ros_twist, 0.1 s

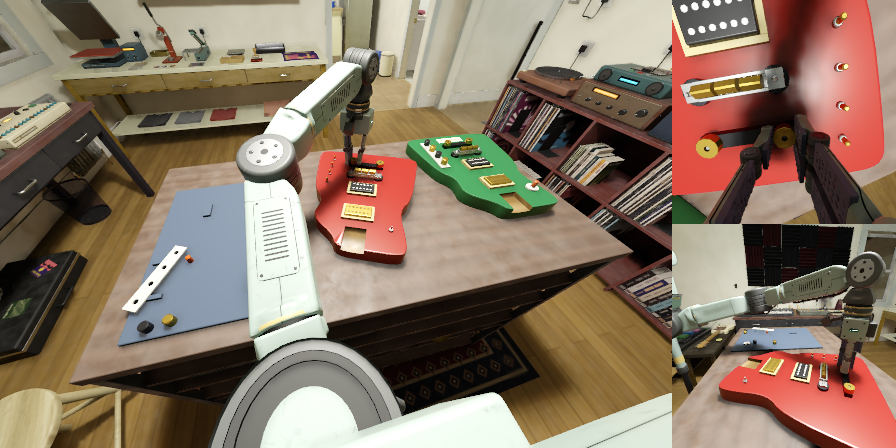R 838 -229 74, 0 0 -100, 56 83 0, 22. Base. Head -14 48. Camera 233 -19 465, 65 -16 -74, -24 -97 0

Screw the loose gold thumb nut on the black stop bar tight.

twist: {linear: {x: -0.003, y: -0.007, z: 0.000}, angular: {x: 0.00, y: 0.00, z: 0.06}}
gripper: {position: 0.032}
cmd_vel: {linear: {x: 0.000, y: 0.000}, angular: {z: 0.00}}
head: {pan: 0.00, tilt: 0.00}
